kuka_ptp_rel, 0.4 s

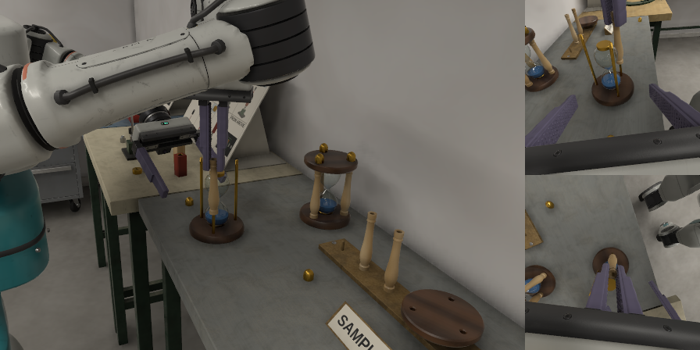R joints 109 21 -94 97 108 -91 23, 424 -52 160, 0 0 -100, -79 61 0, 13. L joints 87 59 -108 109 -36 33 -77, 438 64 74, 7 -86 -50, -100 -8 0, 128. Torso joints 372. Base. Camera 65 -721 453, 53 76 -38, 83 -56 4

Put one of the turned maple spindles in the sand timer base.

R: PTP_REL {A1 -3.63, A2 0.25, A3 -2.07, A4 1.80, A5 -3.89, A6 3.25, A7 1.05}
R: GRIP(0.0)
